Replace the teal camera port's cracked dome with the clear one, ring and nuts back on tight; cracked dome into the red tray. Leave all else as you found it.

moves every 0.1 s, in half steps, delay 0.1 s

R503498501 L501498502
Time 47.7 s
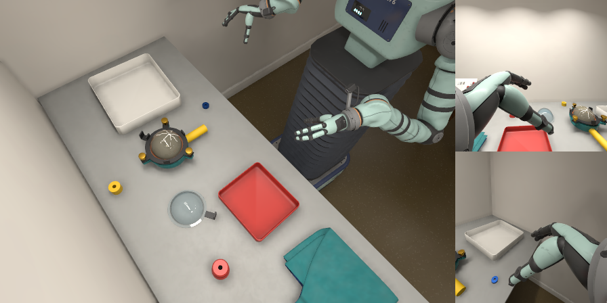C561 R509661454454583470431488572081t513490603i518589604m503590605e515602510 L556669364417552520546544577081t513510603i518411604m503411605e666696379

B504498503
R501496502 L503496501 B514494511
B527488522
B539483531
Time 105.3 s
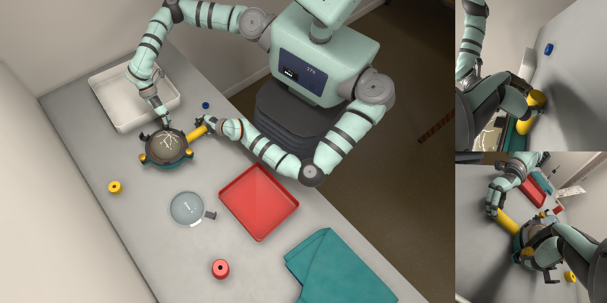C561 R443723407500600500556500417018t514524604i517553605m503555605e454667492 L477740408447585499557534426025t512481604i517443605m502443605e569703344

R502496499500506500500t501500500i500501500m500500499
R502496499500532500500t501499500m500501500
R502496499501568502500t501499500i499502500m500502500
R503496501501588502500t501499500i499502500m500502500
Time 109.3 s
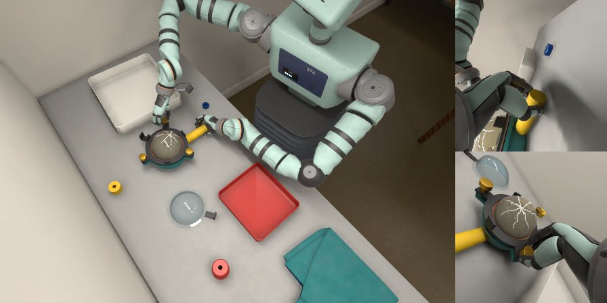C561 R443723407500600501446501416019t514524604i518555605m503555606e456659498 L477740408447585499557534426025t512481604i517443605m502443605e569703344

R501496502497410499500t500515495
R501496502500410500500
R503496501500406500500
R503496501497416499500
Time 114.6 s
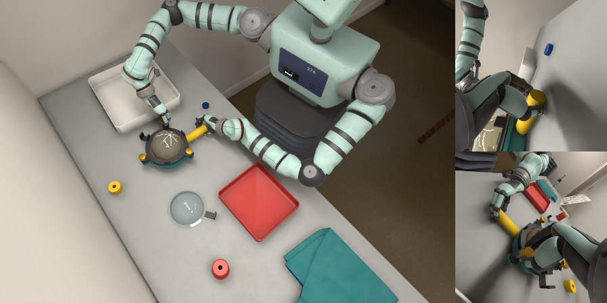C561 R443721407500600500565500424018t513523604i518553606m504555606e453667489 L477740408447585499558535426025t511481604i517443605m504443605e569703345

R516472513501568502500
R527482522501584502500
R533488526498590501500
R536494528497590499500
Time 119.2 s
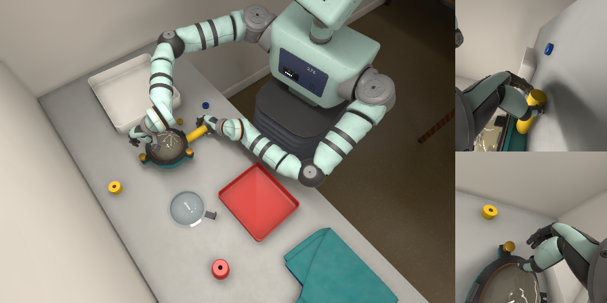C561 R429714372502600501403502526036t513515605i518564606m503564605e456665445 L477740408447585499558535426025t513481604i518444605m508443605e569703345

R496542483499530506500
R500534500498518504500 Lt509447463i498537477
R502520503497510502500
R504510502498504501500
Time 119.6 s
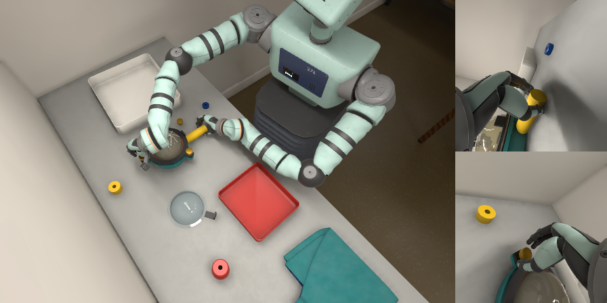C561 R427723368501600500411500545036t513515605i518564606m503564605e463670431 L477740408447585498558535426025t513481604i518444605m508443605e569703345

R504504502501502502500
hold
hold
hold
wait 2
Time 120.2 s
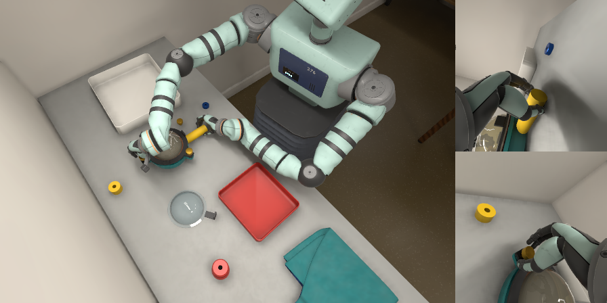C561 R427724368500600501412500547036t513515605i518564606m503564605e463671430 L477740408447585498558534426025t513481604i519444605m509443605e569703345

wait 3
Lt509447463i497537478m496523489
hold
hold
Lt510447462m503521490
Rt500503500i500496500m500497500
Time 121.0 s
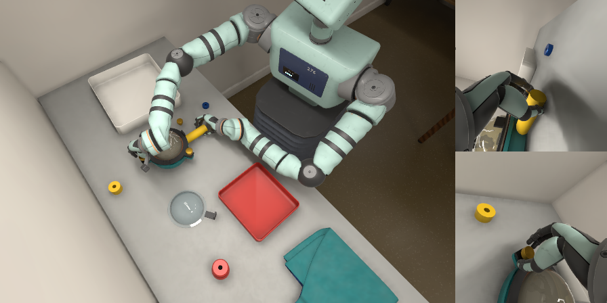C561 R427724368500600500412500547036t513515605i518564606m503564605e463671430 L477740409447585499557534425025t512481604i518444605m500443605e569703345

R505496504t500505500i500494500m500495500
R507494507497500499500t500505500i500494500 Lm498522489
Rt500505500i500493500m500495500
Rt500504500i500493500m500495500
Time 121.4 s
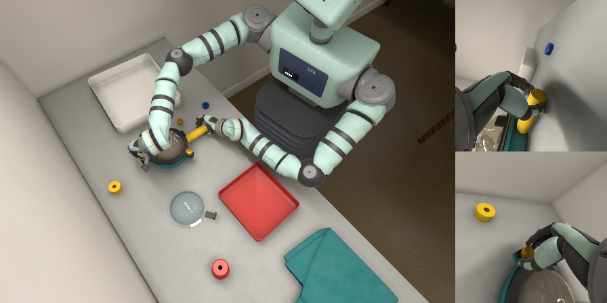C561 R427724368500600500412500547028t513519605i518559606m504560605e463671431 L477740408447585499557534426025t515481604i519444605m508443605e569703345

Rt500504500i500495500m500495500
Rt500505500i500499499m500495500
Rt500501500i499496499m500499500
Rt501511497i499488497m500497499
Rt502522492i499481494m500493497
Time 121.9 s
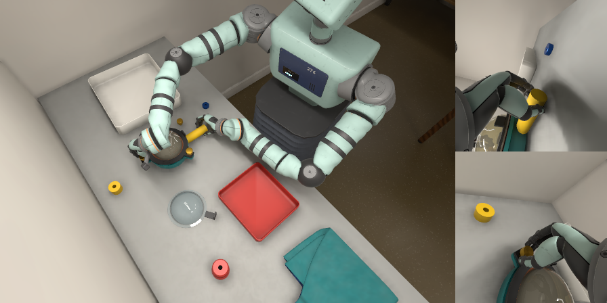C561 R427724369500600499412501547021t513522605i518556606m503556606e462671432 L477740408447585499557534426025t514481604i519444605m506443605e569703345

Rt503528488i499477491m500490496
hold
Rt501521492i497482493
R504496502500490500500t501519494i495486495m501491497
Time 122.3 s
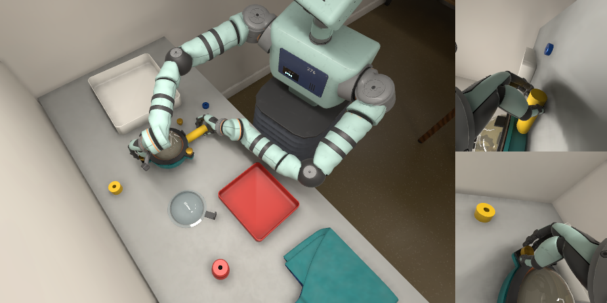C561 R427724368500600499412501547016t513525604i522551605m503555605e463671431 L477740408447585499557534426025t514481604i519444605m506443605e569703345

R504496502500474500500t502522492i494485494m501490496
R505496504500440500500t504525490i497482493m502488496
R505496504500408500500t504527488i497480491m502488495
R506496505500396500500t503527488
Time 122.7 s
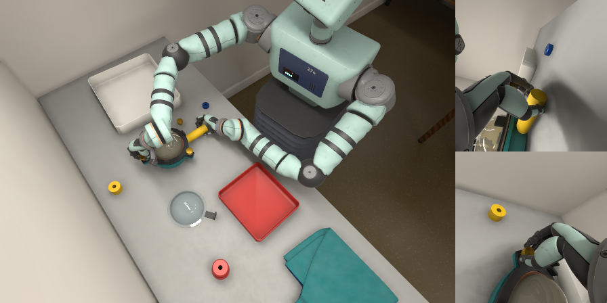C561 R427724368500600500401500516016t513525604i520551606m503555605e459672437 L477740408447585499557534426025t514481604i519444605m506443605e569703345

R505496504500394500500
R504496502500392500500
R502496503498392501500e485504563
R502496503497392499500
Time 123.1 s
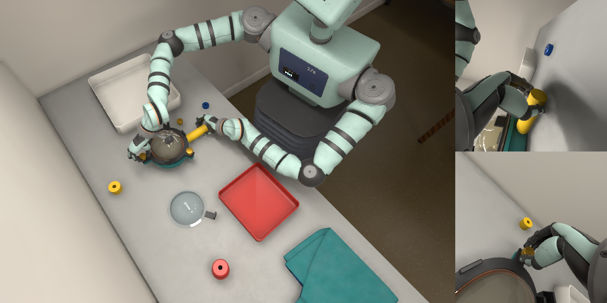C561 R428724368501600501420501440016t513525604i520551605m504555605e453674455 L477740408447585499557534426025t514481604i519444605m506443605e569703345

R501496504497392499500
R499496503498394501500
R499496503498394501500
R498496501497392499500
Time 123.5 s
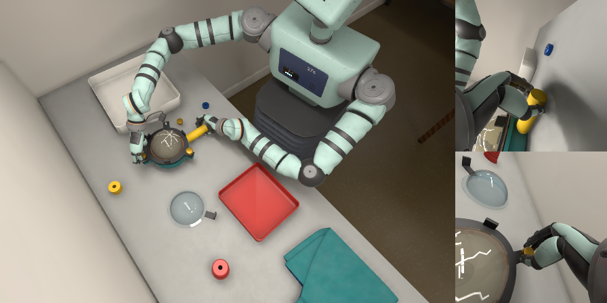C561 R428724369500600501488501401016t514524604i519551605m504555605e452676462 L477740408447585498557534426025t514481604i519444605m506443605e569703344

R500496500497400499500
R502496499497438499500
R502496499498478501500
hold
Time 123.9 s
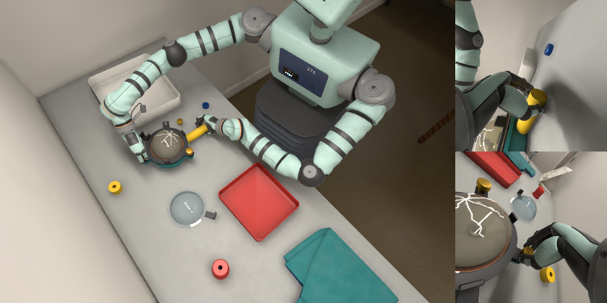C561 R428724369501600499544499410016t516524604i519551605m504554605e455680450 L477740408447585499557534426025t514481604i519444605m506443605e569703344

hold
R503496501500502500500t499515495i498491497m500495498
R501496502500512500500t500499500i500499500m500499500
R501496502501552502500i500501500m500501500
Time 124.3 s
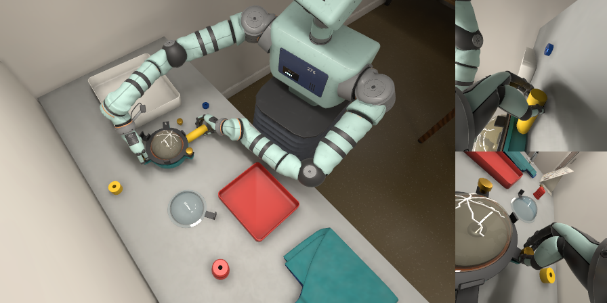C561 R428724369501600499543499410017t516523604i519551605m503554605e456680450 L477740408447585499557534426025t514481604i519444605m506443605e569703344

R501496502501590502500t500499500i500501500m500502500
R502496503500606500500t500499500i500502500m500502500
R504496502497610499500t500498500i500502500m500502500
R503496501498610501500t499494500i499509499m500507500
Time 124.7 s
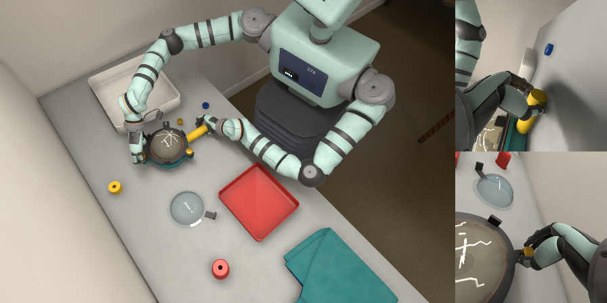C561 R428724369501600501478501402022t516521604i520554606m503557605e452677461 L477740408447585499557534426025t514481604i519444605m506443605e569703344

R502496499498608501500t498495500i499510499m500508499
R502494499498610501500t498497500i498509499
R502494499501610502500t498499500i499502500m500501500
R500494500501610502500m500498500e522490415
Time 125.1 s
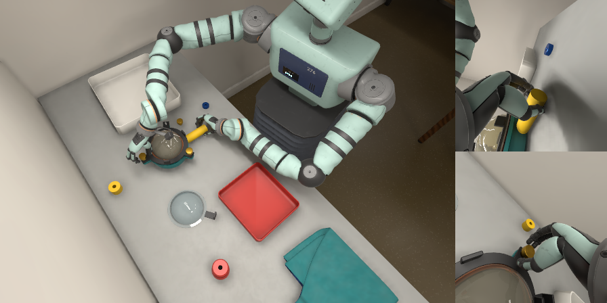C561 R428724369502600500419501441035t514517605i519563605m504564605e452672458 L477740408447585499557534426025t514481604i519444605m506443605e569703344

R500494500501610502500
R500492500502610503500m500498500
R503492501502604503500i499499500
R503492501502564503500
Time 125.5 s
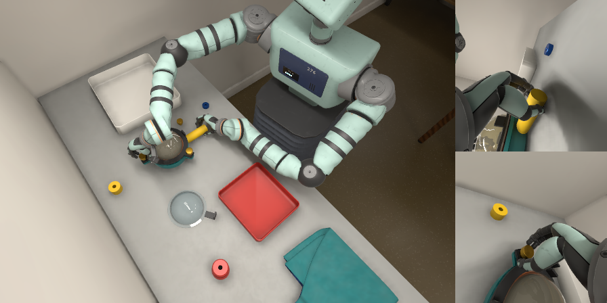C561 R427724369502600499404502529034t513516605i518563605m504562605e458671440 L477740408447585499557534426025t514481604i519444605m506443605e569703344

R504494502502522503500
hold
hold
Rt499503500i500498500m500498500
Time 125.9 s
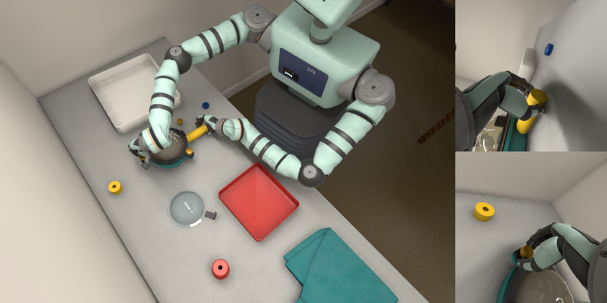C561 R427724369500600499411500547033t513516605i517562605m504562605e462670432 L477740408447585499557534426025t514481604i519444605m506443605e569703345

R503496501t499505500i500495500m500495500
hold
Rt500505500i500495500m500495500
Rt500504500i500495500m500495500
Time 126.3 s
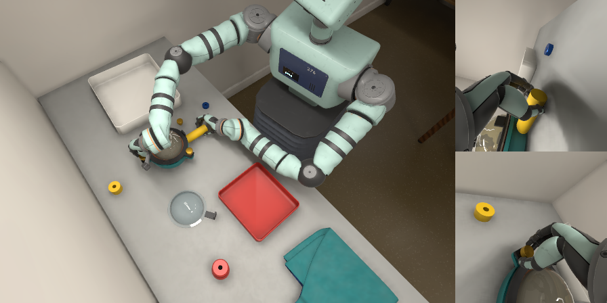C561 R427724369500600500411500546025t512521605i517558605m504558605e462670432 L477740408447585499557534426025t514481604i519444605m506443605e569703345

Rt500504500i501500500m500495500
Rt500502500i500498500m500499500
Rt501508498i500494498m500498499
Rt501511496i499491497m500497498
Rt501511497i500492498
Rt501512497i500491498m500495498
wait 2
Rt501512497
Ri499491498
Rt501513496i499490497
R503496501500494500500
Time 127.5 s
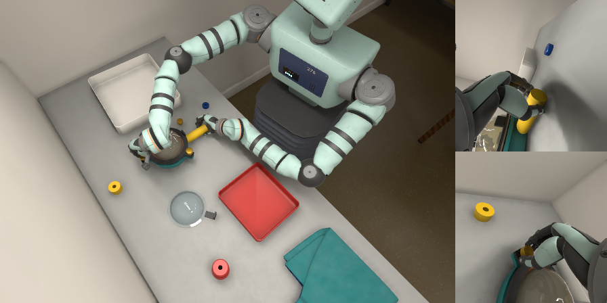C561 R427724369500600500411500546019t513524604i518556605m503555605e462670432 L477740408447585499557534426025t514481604i519444605m506443605e569703344

R503496501500454500500t502514496m501495499
R506496501500412500500
R504496502499392498500t502515495i499490497
R504496502499388498500t502516495i499489497m500494498e468506588
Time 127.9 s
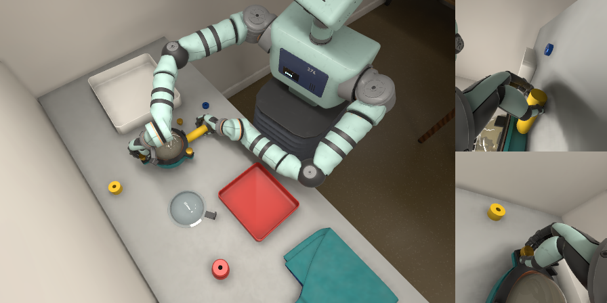C561 R427724369500600500401500514019t513524604i518555605m504555605e458671440 L477740408447585499557534426025t514481604i519444605m506443605e569703345

R506496501498388501500
R506496501498388501500
R506496501499390498500t501516495
R504496502499390498500
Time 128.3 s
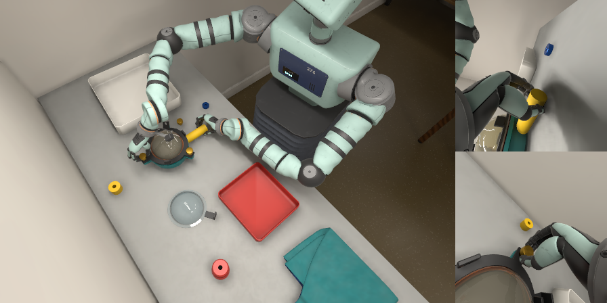C561 R428724369500600501424500435019t514524604i517556605m503555605e452672458 L477740408447585499557534426025t514481604i519444605m506443605e569703344

R504496502499388498500
R504496502497390499500
R503496501497390499500
R503494501499396498500
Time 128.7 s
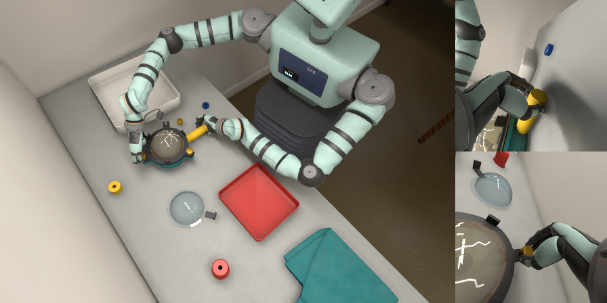C561 R428724369500600501497501400019t514524604i517556606m503555605e452677461 L477740408447585499557534426025t514481604i519444605m506443605e569703344

R506494501497434499500t499516495i500488496
hold
hold
hold
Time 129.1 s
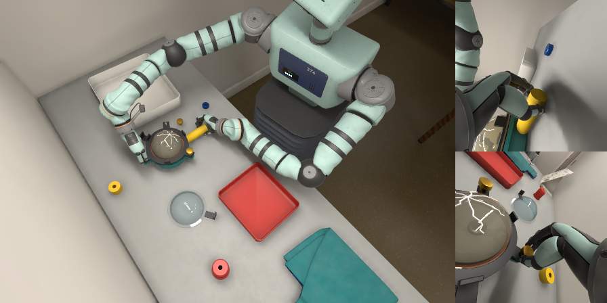C561 R428724369500600499546499411019t513524604i518555605m503555605e455679450 L477740408447585499557534426025t514481604i519444605m506443605e569703344

R506496501502502499500t500508498i500494499m500497499 Li496536478
R506496501502512499500t501500500i499500500m500499500
R504496502501552502500t501499500i500501500m500501500
R504496502501590502500t501499500i500502500m500502500
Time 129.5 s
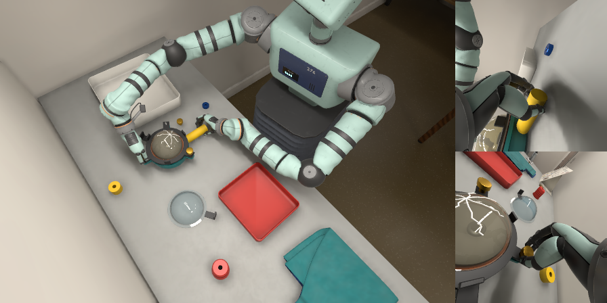C561 R428724369501600500542499409020t512523604i518555606m503555605e455679451 L477740408447585499557534426025t514481604i520444605m506443605e569703344

R504496502500606500500t501499500i500502500m500503500
R503496501500610500500t500498500i500503500m500502500
R504496499498610501500t500495500i500505500m500505500
R504496499498610501500
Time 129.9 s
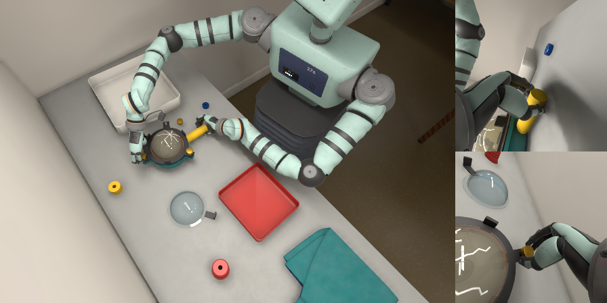C561 R428724369501600501469501405025t513521605i518559606m503558606e452674462 L477740408447585498558534426025t514481604i520444605m506443605e569703344

R502496499498610501500i500502500e507484449
R501496497500610500500
R499494498501610502500
R500494500502610503500m501500500
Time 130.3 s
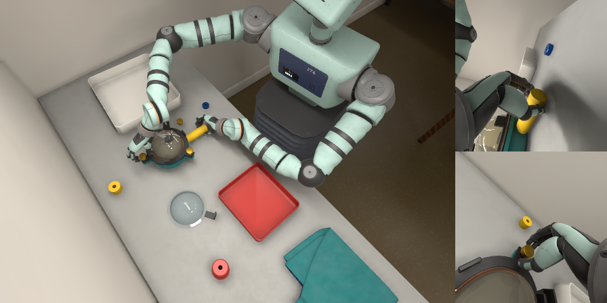C561 R428724369502600499409501459033t513517604i518562606m503562606e453670454 L477740408447585498558534426025t514481604i520444605m506443605e569703344

R503494501502612503500
R503494501504604502500
R504494502504564502500
R504494502501522502500
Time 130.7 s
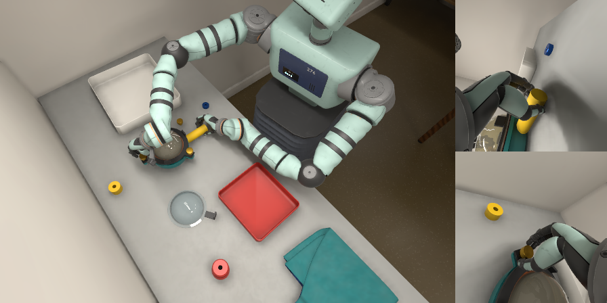C561 R427724369501600499408501538033t513517604i518562606m504562606e460669434 L477740408447585499557534426025t514481604i520444605m506443605e569703344

R504494502
hold
hold
hold
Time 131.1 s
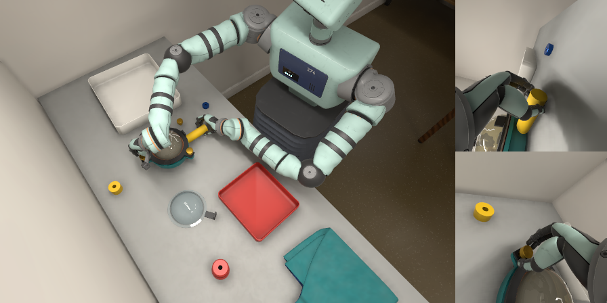C561 R427724369501600499412501547033t513517604i518562606m504562606e462669432 L477740408447585498558534426025t514481604i520444605m506443605e569703344

hold
R503498501
hold
hold
hold
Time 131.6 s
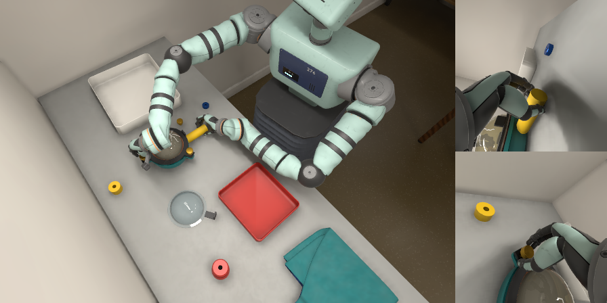C561 R427724369501600499412501547033t513517604i518562606m504562606e462669431 L477740408447585499557534426025t514481604i520444605m506443605e569703344

R503494501t500505500i500493500m500494500
R503494498
Rt500505500i500493500m500494500
R504496499t500504500i500495499m500494499
Rt500504500i500498499m500499499
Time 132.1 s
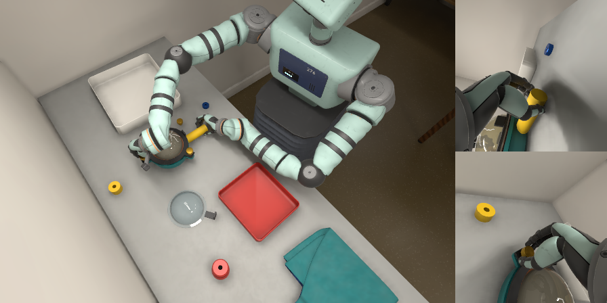C561 R427724368500600500412501547024t513521604i518557606m504558606e462669431 L477740408447585499557534426025t514481604i520444605m506443605e569703344

Rt500504500
Rt500503499i500495499m500497499
R503496501500492500500t501508497i499491498m500494498
R503496501500454500500t501514495i499487496m500491497
R506496501500412500500t501515495e462500572
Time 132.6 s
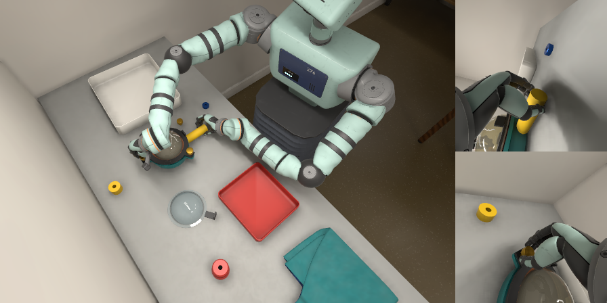C561 R427724368501600500408501540019t513524604i518554605m504556605e462669431 L477740408447585499557534426025t515481604i520444605m506443605e569703344

R507496503498392501500m500493498
R505496504498390501500i500490497
R504496502500388500500
R504496502500388500500
